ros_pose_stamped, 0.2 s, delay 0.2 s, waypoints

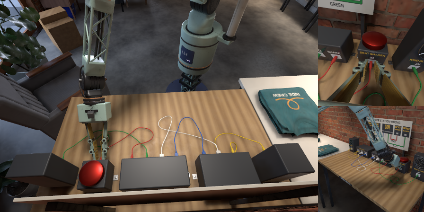R 1031 218 73, 49 55 -67, 75 -66 0, 24. Camera 983 574 770, -40 -42 -82, -71 70 -1
pose: {position: {x: 1.0308, y: 0.2180, z: 0.0726}, orientation: {x: -0.834, y: -0.377, z: -0.368, w: 0.165}}
gripper: {position: 0.0240}

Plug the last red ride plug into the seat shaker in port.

pose: {position: {x: 1.0305, y: 0.2182, z: 0.0723}, orientation: {x: -0.832, y: -0.376, z: -0.372, w: 0.167}}
gripper: {position: 0.0000}
